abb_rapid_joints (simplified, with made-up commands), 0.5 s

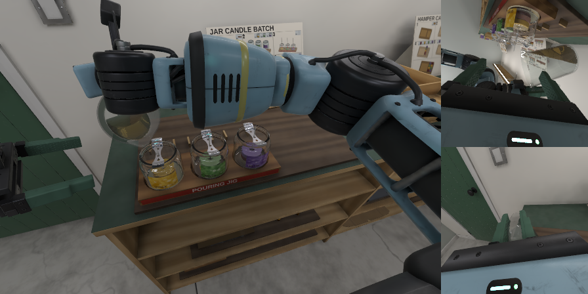R joints 129 9 -87 92 24 -65 80, 658 94 260, 92 33 -21, 34 -94 0, 22. L joints 112 73 -81 125 -48 23 -45, 487 151 173, 36 -90 -25, 93 37 0, 108. Torso joints 357. Base. Head -16 42. Camera 212 -23 404, 71 -20 -68, -28 -96 0
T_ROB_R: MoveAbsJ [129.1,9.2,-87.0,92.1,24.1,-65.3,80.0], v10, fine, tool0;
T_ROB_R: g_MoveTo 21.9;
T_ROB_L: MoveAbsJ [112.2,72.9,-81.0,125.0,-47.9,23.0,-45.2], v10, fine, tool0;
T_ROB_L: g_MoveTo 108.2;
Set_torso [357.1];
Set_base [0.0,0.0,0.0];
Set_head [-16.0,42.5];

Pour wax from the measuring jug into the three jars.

T_ROB_R: MoveAbsJ [128.8,9.7,-87.1,93.5,21.7,-65.8,81.2], v20, fine, tool0;
T_ROB_R: g_MoveTo 0.3;
T_ROB_L: MoveAbsJ [112.2,72.9,-81.0,125.1,-48.0,23.0,-45.1], v10, fine, tool0;
Set_head [-15.8,42.4];
